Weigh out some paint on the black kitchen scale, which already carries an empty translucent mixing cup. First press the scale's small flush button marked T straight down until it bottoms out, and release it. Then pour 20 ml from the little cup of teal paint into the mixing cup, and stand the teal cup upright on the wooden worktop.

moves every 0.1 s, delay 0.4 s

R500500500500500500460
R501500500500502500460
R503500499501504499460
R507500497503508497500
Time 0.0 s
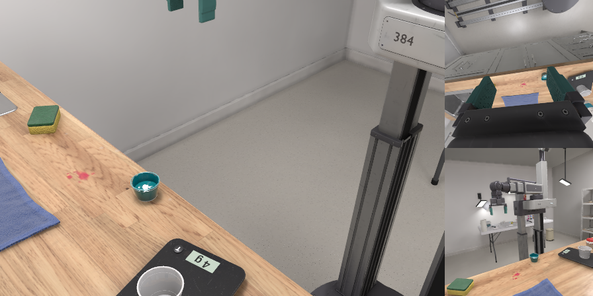C534 R481579494500600500570500428094e504530485

R511500495504514495500
R516499492505520493460
R521498488505524490460
R524497482505527489460
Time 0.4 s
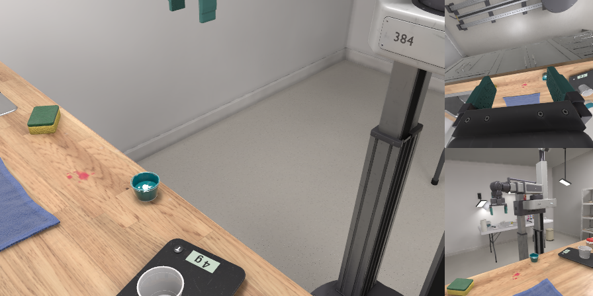C534 R482579494501600501566500425092e505530485

R526496478504529488460
R527495473503529487460
R525494470501528487460
R518495476500520491467
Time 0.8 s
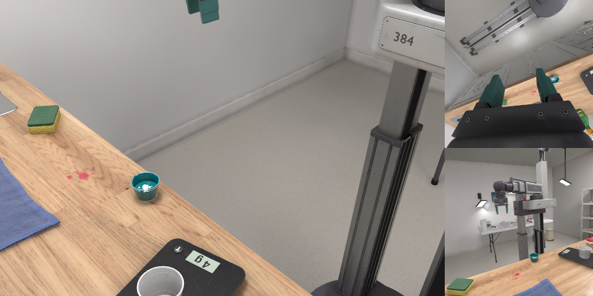C534 R490579490514599506541500409056e506530479

R508498489500509495500
hold
hold
hold
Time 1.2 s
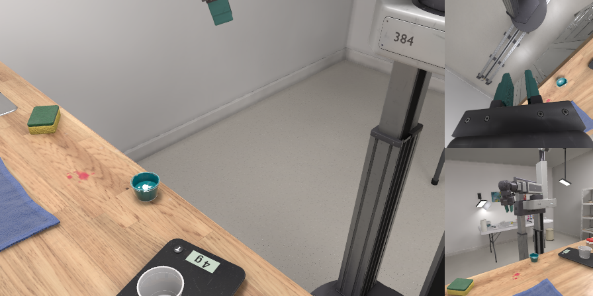C534 R500576479532595501501500400020e508530472

hold
R499500497499502501500
R497501492499506502500
R495501486500511504500
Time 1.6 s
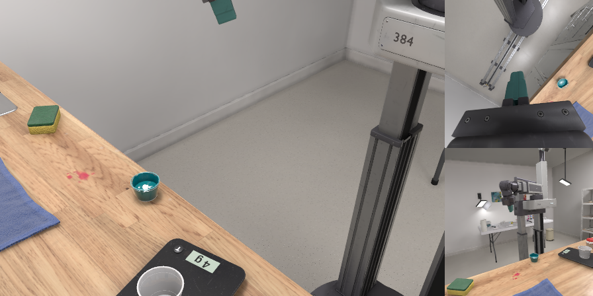C534 R501576477535594499497500400000e509531471

R494502480501516505500
R495502474501523504500
R496502469500528503500
R498501465499530500500
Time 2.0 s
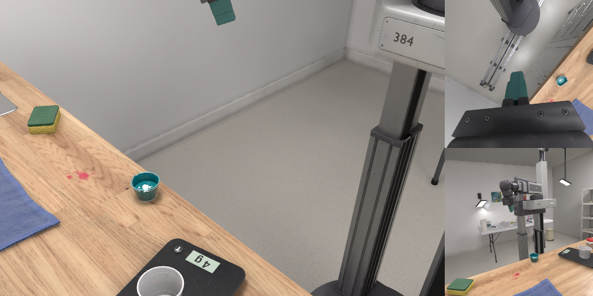C534 R500577475533594497491500400000e509531470

R501499462498531498500
R503497460496530495500
R503494457493530493500
R502492454490529492500
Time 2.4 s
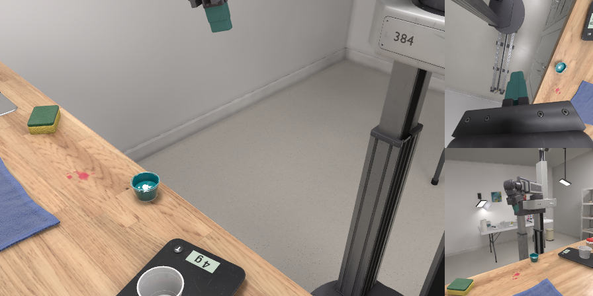C534 R498577464525596488458500409000e511530465

R501490452488528492500
R497487451486527492500
R494484449483527493500
R489481451481525495500
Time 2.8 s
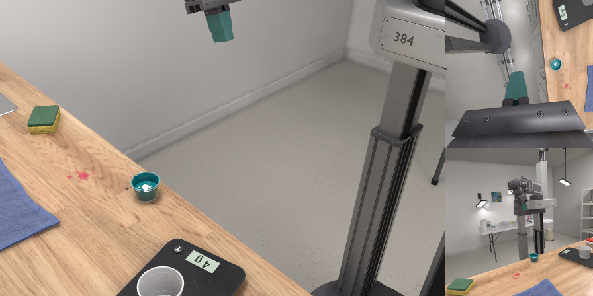C534 R499576449524594474427500432000e513530458

R485478452480524496500
R481475455479523497500
R479474460478522498500
R479474467480519500500
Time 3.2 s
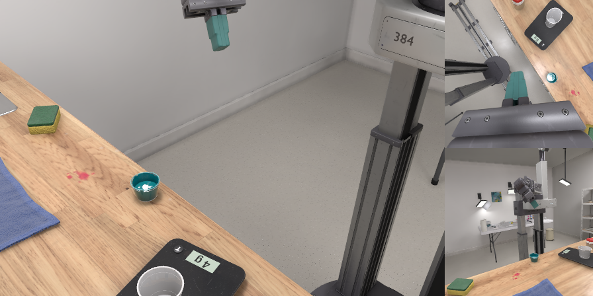C534 R498570425517582445404500471000e514530451

R481476475483516502500
R483479482486513502500
R486483487488510502500
R490487491492507502500
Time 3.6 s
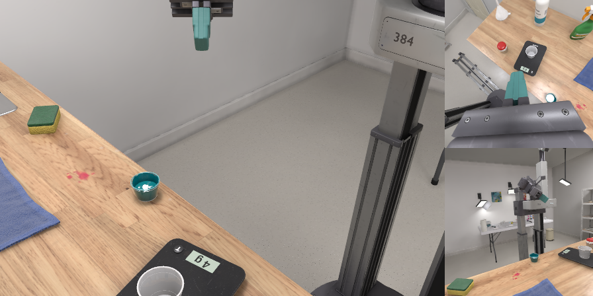C534 R490561407498562421400500503000e516530446

R494492495495504502500
hold
R499498500499501500500
hold
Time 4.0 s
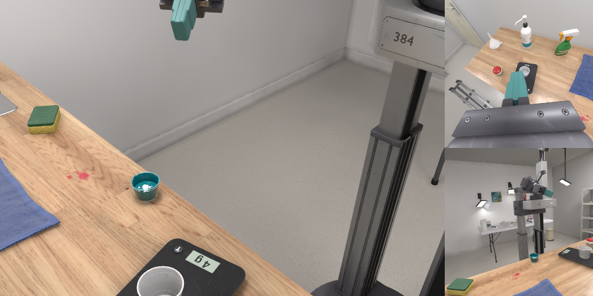C534 R484553400483546413402500519000e517530443

hold
R500500500
R500502500
R500505500e500505500
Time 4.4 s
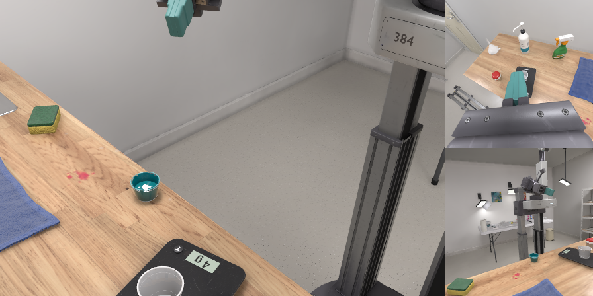C534 R482551399480543412402500522000e517530442

R500509500e500509500
R500513500e500513500
R500517500e500517500
R500520500e500520500
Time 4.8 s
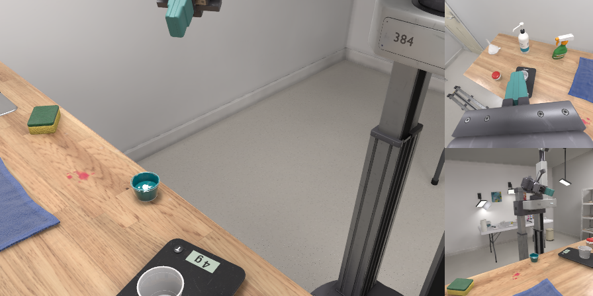C534 R482552399480543412402500522000e517531442

R500523500e500521500
R500527500e500523499
R500529500e500523499
R500529500e500523499
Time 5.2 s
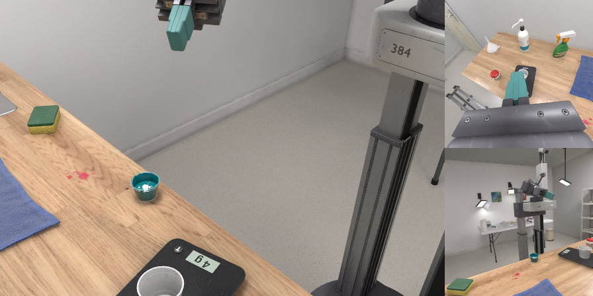C534 R482558399480543412402500522000e517536442

R500526500e500523500
R500526500e500522500
R500525500e500523500
R500526500e500523500
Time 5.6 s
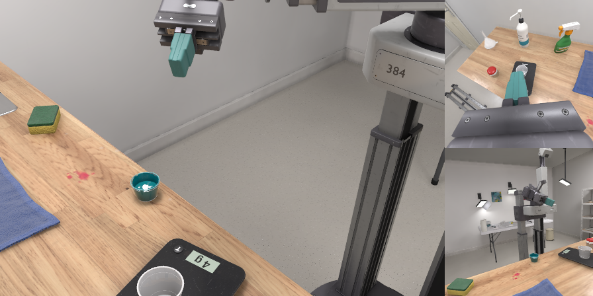C534 R482568399480545413402500522000e517545442

R500526500e500523500
R500527500e500523500
R500526500e500522500
R500526500e500523500
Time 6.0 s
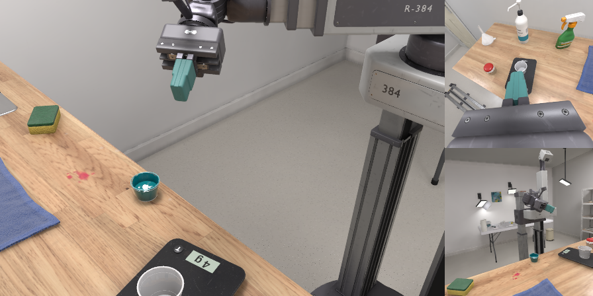C534 R482578399480545413402500522000e517555442

R500527500e500523500
R500525500e500523500
R500525500e500523500
R500526500e500522500
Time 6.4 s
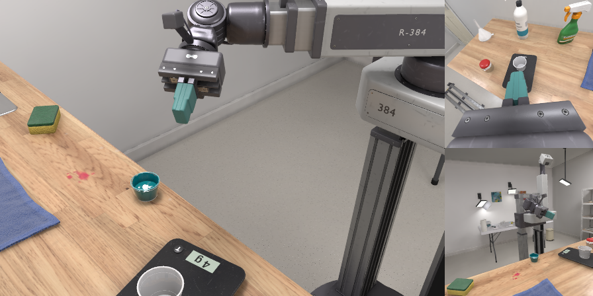C534 R482588399480545413402500522000e517565442

R500526500e500523500
R500526500e500523500
R500526500e500523500
R500527500e500523500
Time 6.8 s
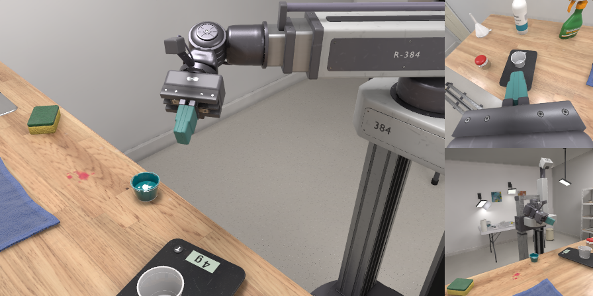C534 R482598399480545413402500522000e517575442

R500526500e500523500
R500525500e500522500
R500525500e500523500
R500525500e500522500
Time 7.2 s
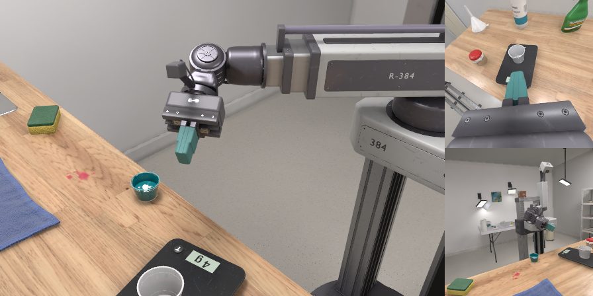C534 R482608399480545413402500522000e517585442

R500526500e500523500
R500526500e500523500
R500526500e500522500
R500526500e500523500
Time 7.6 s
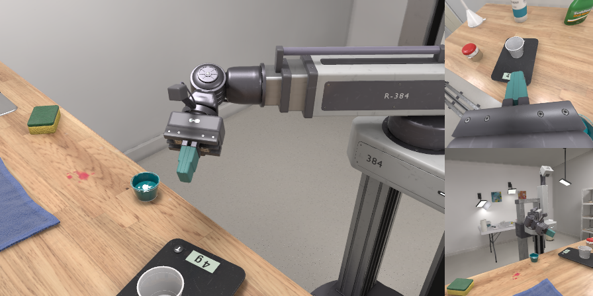C534 R482618399480545413402500522000e517595442

R500524500e500522500
R500522500e500523501
R500518500e501521501
R500514500e500515501
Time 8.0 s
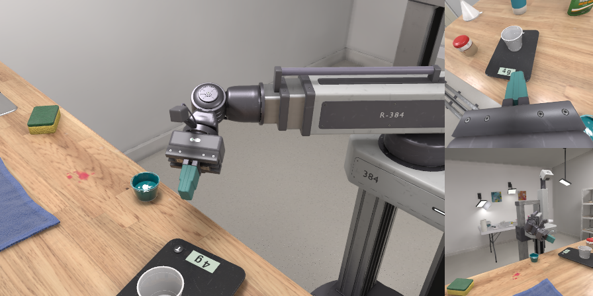C534 R482628399480545413402500522000e517605442

R500509500e500509500
R500505500e500505500
hold
hold
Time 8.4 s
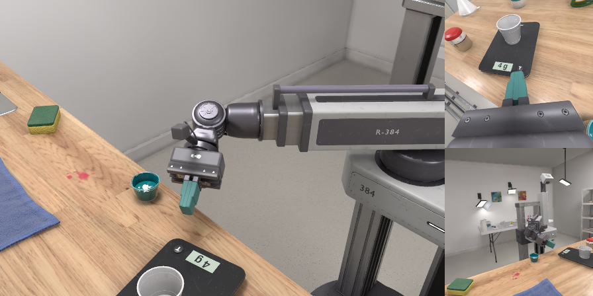C534 R482637399480543412402500522000e517615442

hold
hold
hold
hold
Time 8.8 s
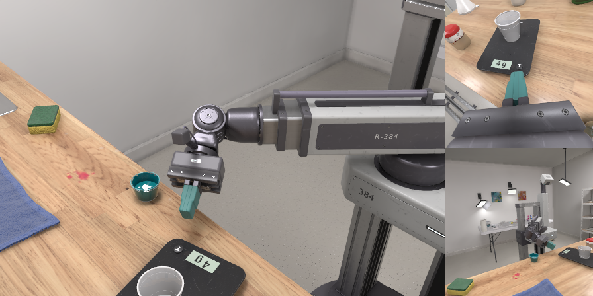C534 R482639399480543412402500522000e517618442

R499500496
R498500491
R496500483
R494500476
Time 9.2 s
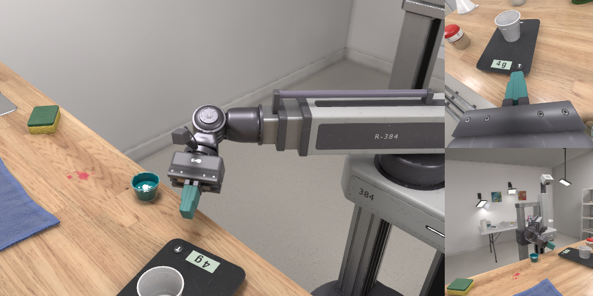C534 R482639399480543412402500522000e517618442

R493502472501500500500
R494503474502500500500
R497505483503500500500
R499506493504500499500
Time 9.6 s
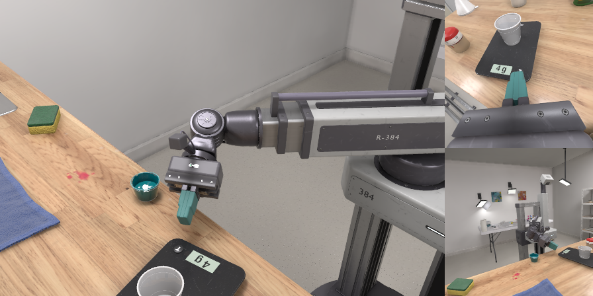C534 R481639394480543412402500522000e516618439

R499506498504500499500
R499506500504500499500
R500505500504500499500
R500505500503500499500
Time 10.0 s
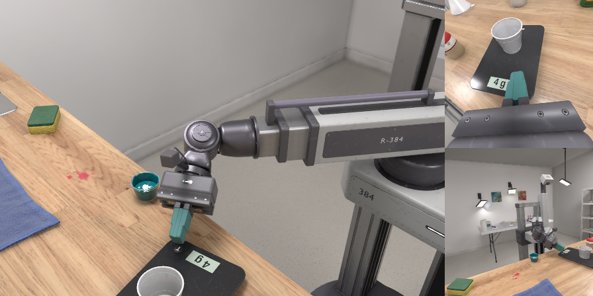C534 R479640385480547414402500522000e514618431

R500504499503500499500
R500504499
R500502500502500500500
hold
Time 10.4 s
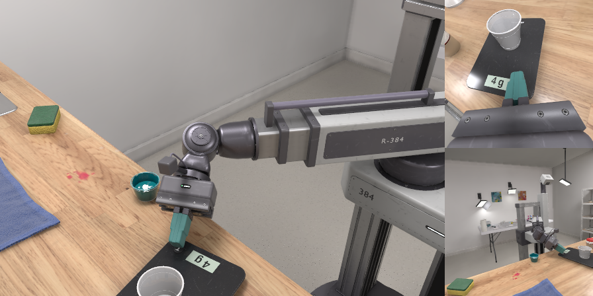C534 R479643384481551416402500522000e513618430

hold
hold
R500498499499500500540
R501495501496500501540
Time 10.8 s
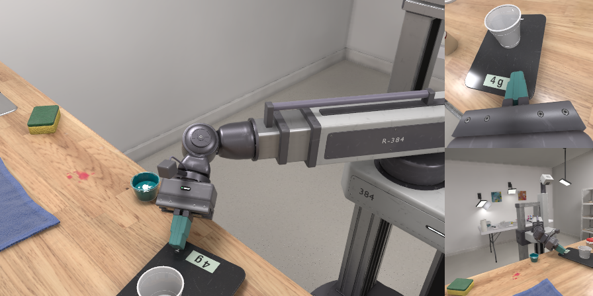C534 R479644384481554418402500522000e513617429

R504490508494500502540
R509488518492500502540
R514489531493500501540
R516493541496500501540
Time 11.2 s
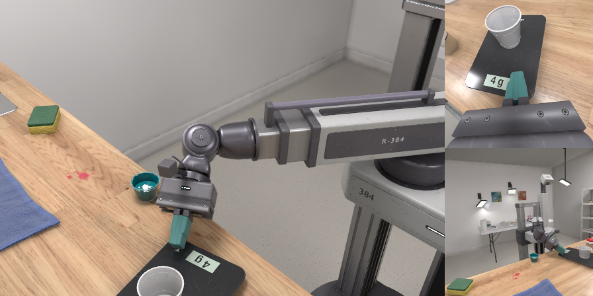C534 R479643384481552417402500522000e513618429

R513497547498500500540
R508500549500499500540
R502501550501499500535
R497502550
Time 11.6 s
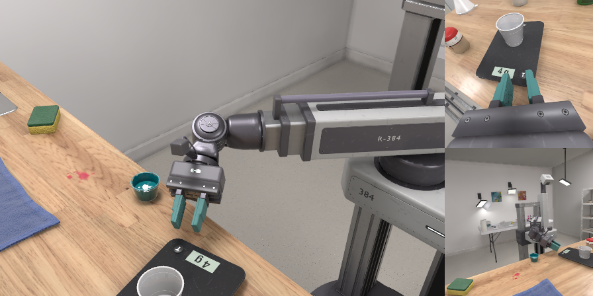C534 R484639394480544412402500522031e517618437

R492503550502500499500
R486505548503499499500
R479506545504499499500
R473508541505500499500
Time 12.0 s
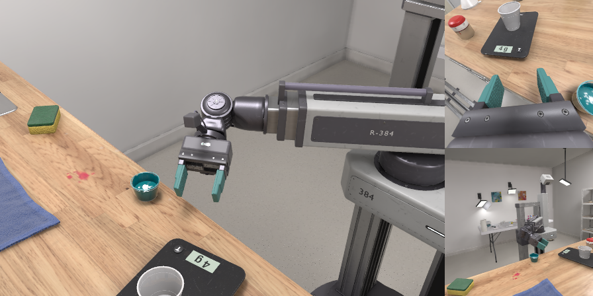C534 R486638415480543412402500522067e521618453

R467509532506500499500
R464510523507500498500
R467510510507500498500
R474509500506500499500
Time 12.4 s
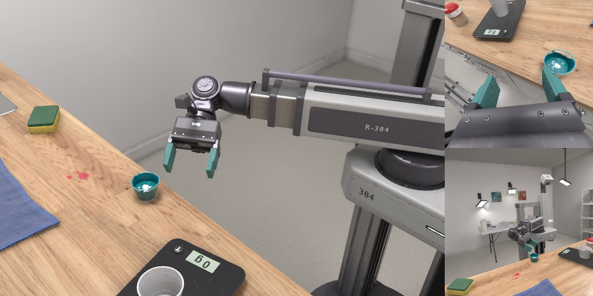C534 R480640435481547413402500521080e514618468

R483506496505500499500
R489504497
R495502498501500500500
hold
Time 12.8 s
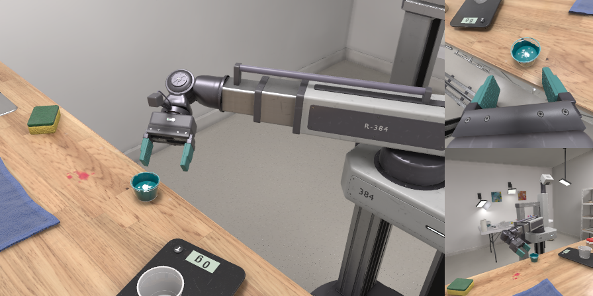C534 R466644442483554418402500521080e500618475

hold
R499500496500500500489
R498501492501500500500
R497502485502500500500
